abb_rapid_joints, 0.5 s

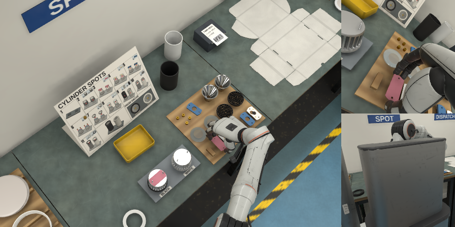R joints 73 21 92 23 66 -103, 361 -531 36, 0 0 -100, 99 -13 0, 66, tips 21 23 177, 34 110 178, 9 110 178, -14 59 81, -31 59 73. Torso joints 325. Base. Camera 156 124 1566, 27 -36 -89, -75 -66 4
MoveAbsJ [72.7,21.3,92.0,22.7,66.5,-103.5], vmax, fine, tool0;
g_MoveTo 65.8;
Set_thumb [21.2,22.7,176.5];
Set_index [33.8,109.6,177.9];
Set_middle [9.0,110.0,177.9];
Set_ring [-14.2,58.6,80.8];
Set_little [-31.0,59.0,72.9];
Set_torso [325.2];
Set_base [0.0,0.0,0.0];

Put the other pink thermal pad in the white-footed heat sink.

MoveAbsJ [68.9,10.4,100.0,20.6,54.0,-76.6], vmax, fine, tool0;
g_MoveTo 51.0;
Set_thumb [22.3,32.2,175.7];
Set_index [33.6,104.1,177.9];
Set_middle [9.0,105.5,177.2];
Set_ring [-14.8,61.4,79.4];
Set_little [-30.5,58.9,72.8];
